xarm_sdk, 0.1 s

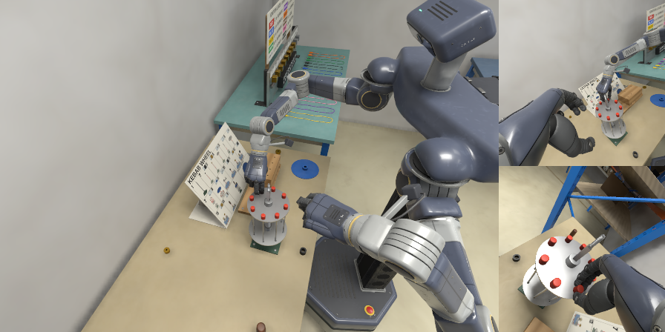R 481 3 986, 2 1 -100, 14 99 1, 7, tips 15 34 124, 23 57 125, 6 56 125, -10 43 56, -22 42 51. L 333 292 1237, 0 -42 -91, -79 55 -25, 50, tips 14 -14 124, 24 -79 126, 6 -80 125, -10 -40 66, -21 -39 60. Base. Camera 460 648 1753, 6 -71 -71, -100 -5 -4
right.set_servo_cartesian([481.5, 3.1, 986.3, 179.3, 1.1, 172.2])
right.set_gripper_position(66)
right.move_thumb(15.2, 33.9, 123.9)
right.move_index(23.3, 56.9, 125.2)
right.move_middle(6.2, 55.9, 125.2)
right.move_ring(-9.9, 42.7, 56.1)
right.move_little(-21.8, 41.6, 50.6)
left.set_servo_cartesian([333.0, 291.9, 1236.6, -164.3, -19.3, -130.2])
left.set_gripper_position(446)
left.move_thumb(14.4, -14.2, 124.3)
left.move_index(23.8, -79.5, 125.5)
left.move_middle(6.0, -79.5, 125.1)
left.move_ring(-10.0, -40.3, 65.9)
left.move_little(-21.4, -38.8, 59.7)
base.move(0.0, 0.0, 0.0)

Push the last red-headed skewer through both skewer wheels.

right.set_servo_cartesian([481.8, 3.3, 987.7, 179.3, 1.1, 172.2])
right.set_gripper_position(54)
right.move_thumb(15.2, 32.9, 123.9)
right.move_index(23.3, 58.0, 125.2)
right.move_middle(6.2, 56.9, 125.2)
right.move_ring(-10.0, 42.9, 56.0)
right.move_little(-21.4, 41.6, 50.5)
left.set_servo_cartesian([333.0, 291.9, 1236.6, -164.4, -19.3, -130.1])
left.set_gripper_position(444)
left.move_thumb(14.5, -14.2, 124.3)
left.move_index(23.5, -79.9, 125.5)
left.move_ring(-10.1, -40.4, 66.0)
left.move_little(-20.8, -39.1, 59.0)
base.move(0.0, 0.1, 0.0)
